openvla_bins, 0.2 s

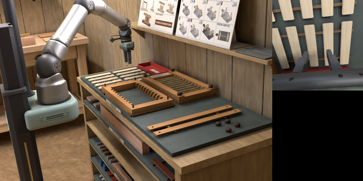R -50 -180 2144, 9 94 33, -41 -27 87, 44. Base. Camera 640, -8 -94 -33

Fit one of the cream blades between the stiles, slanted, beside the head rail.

128 128 128 128 128 128 101 127 161 128
